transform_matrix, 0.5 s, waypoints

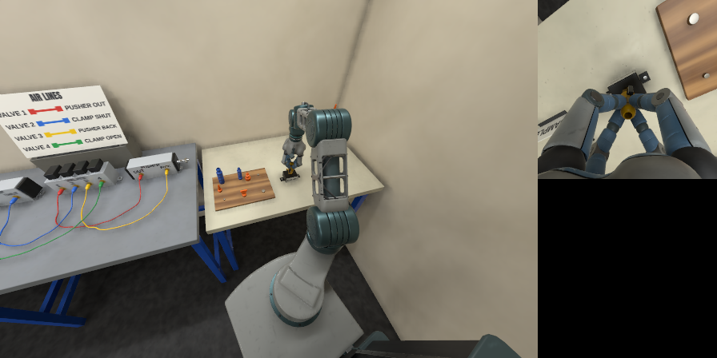R 536 -323 106, 1 0 -100, 100 3 1, 13, tips 0 -15 157, 17 0 157, 0 17 157, -16 0 156. Base. Camera 8 124 742, 58 -34 -74, -50 -86 0
matrix: -0.031 1.000 0.006 0.536 1.000 0.031 0.000 -0.323 0.000 0.006 -1.000 0.106; gripper: 0.013; thumb: 0.000 -0.015 0.157; index: 0.017 0.000 0.157; middle: 0.000 0.017 0.157; ring: -0.016 0.000 0.156
base: 0.000 0.000 0.000

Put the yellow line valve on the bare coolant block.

matrix: 0.834 0.552 0.000 0.535 0.552 -0.834 0.002 -0.321 0.001 -0.001 -1.000 0.103; gripper: 0.000; thumb: 0.000 -0.001 0.149; index: -0.006 0.000 0.143; middle: 0.002 -0.006 0.143; ring: 0.005 0.000 0.145
